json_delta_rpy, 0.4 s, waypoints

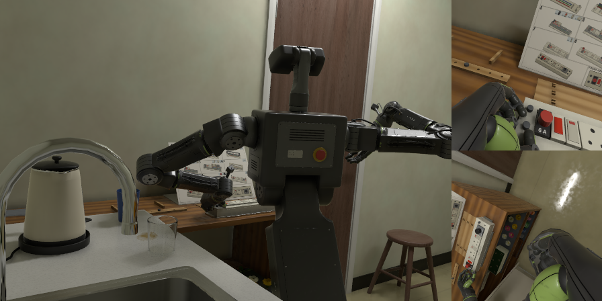R 237 -318 332, 8 94 -33, 34 -34 -88, 96, tips 15 -12 123, 21 106 124, 4 106 125, -13 107 122, -28 104 102. L 387 172 43, 56 -49 -67, -64 -77 2, 11, tips 17 -29 106, 18 -65 107, 7 -44 72, -10 -41 64, -22 -39 58. Base. Camera -1369 577 534, 96 -23 -14, -23 -97 6

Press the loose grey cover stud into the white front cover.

{"right": {"position": {"x": -0.3, "y": 0.2, "z": 0.2}, "rotation": {"roll": 0.0, "pitch": -0.1, "yaw": 0.0}, "thumb": {"thumb_x": 0.0, "thumb_y": 0.1, "thumb_z": 0.0}, "index": {"index_x": 0.0, "index_y": -0.1, "index_z": 0.0}, "middle": {"middle_x": 0.0, "middle_y": -0.1, "middle_z": 0.0}, "ring": {"ring_x": 0.0, "ring_y": -0.1, "ring_z": 0.0}, "little": {"little_x": 0.0, "little_y": -0.1, "little_z": 0.0}}, "left": {"position": {"x": 3.5, "y": 7.3, "z": 13.4}, "rotation": {"roll": 12.6, "pitch": 14.0, "yaw": 1.4}, "grip": 0.09, "thumb": {"thumb_x": 0.0, "thumb_y": -1.0, "thumb_z": 0.7}, "index": {"index_x": 0.0, "index_y": 0.8, "index_z": 0.8}, "middle": {"middle_x": 0.0, "middle_y": 0.0, "middle_z": 0.4}, "ring": {"ring_x": 0.0, "ring_y": 0.7, "ring_z": 1.6}, "little": {"little_x": 0.5, "little_y": 0.3, "little_z": 0.8}}, "base": {"forward": -0.2, "left": 0.0, "turn_left": 0.0}}
